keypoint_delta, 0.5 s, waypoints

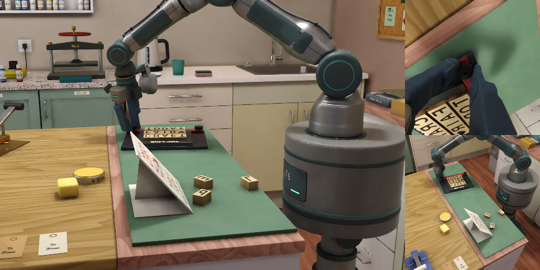R -224 384 1651, 12 98 17, 58 -21 79, 26. Base. Camera 429, 0 24 97, 100 0 0

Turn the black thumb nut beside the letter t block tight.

R496501512507499495531502406 B500500500
